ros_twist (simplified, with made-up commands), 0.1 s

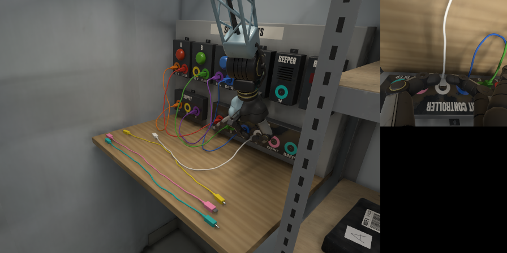R 885 -79 78, 34 7 -94, -11 99 3, 10, tips 0 -19 157, 30 127 155, 0 15 160, -30 125 157. Camera 255 -535 447, 57 71 -40, 79 -62 3

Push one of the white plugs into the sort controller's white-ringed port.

twist: {linear: {x: 0.020, y: 0.009, z: -0.009}, angular: {x: -0.02, y: -0.18, z: 0.00}}
gripper: {position: 0.000}
thumb: {thumb_x: 0.000, thumb_y: 0.000, thumb_z: 0.000}
index: {index_x: 0.000, index_y: 0.000, index_z: 0.000}
middle: {middle_x: 0.000, middle_y: 0.000, middle_z: 0.000}
ring: {ring_x: 0.000, ring_y: 0.000, ring_z: 0.000}
